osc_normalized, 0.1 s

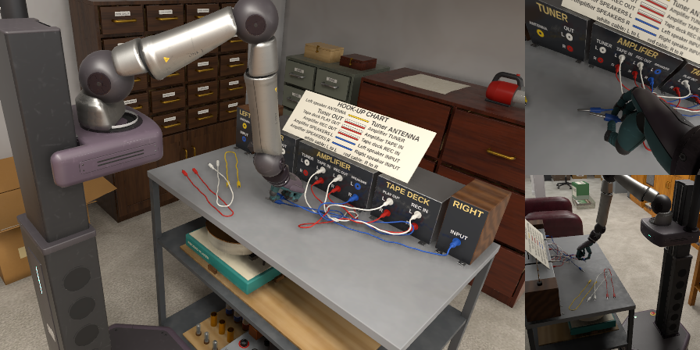R 488 -170 43, 7 30 -95, 99 -13 3, 2, tips 17 34 106, 18 58 108, 7 44 64, -10 41 57, -22 41 52. Base. Camera -348 -902 697, 64 62 -46, 72 -69 6

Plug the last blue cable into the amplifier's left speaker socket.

[-0.023, -0.018, 0.028, 0.016, -0.033, -0.184, 1.00, 0.000, 0.000, 0.000, 0.000, 0.000, 0.000, 0.000, 0.000, 0.000, 0.000, 0.000, 0.000, 0.000, 0.000, 0.000, 0.000, 0.000, 0.000]
